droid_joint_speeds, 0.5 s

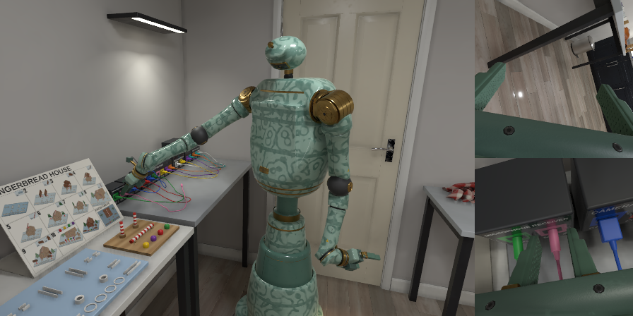R joints 47 33 -50 52 34 -71 -83, 600 -477 916, 40 -50 -76, -78 -62 0, 32. L joints -18 -2 9 39 8 -106 73, -166 320 691, -90 31 -32, -2 69 72, 110. Torso joints 461. Base. Camera 906 909 1437, -55 -80 -26, -83 56 1

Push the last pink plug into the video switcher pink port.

[-0.17, 0.12, 0.17, 0.63, 0.17, -0.70, 0.44, 0.71, 0.00, 0.00, 0.00, 0.00, 0.00, 0.00, 0.00, 0.00, 0.000, 0.000, 0.000, 0.000]
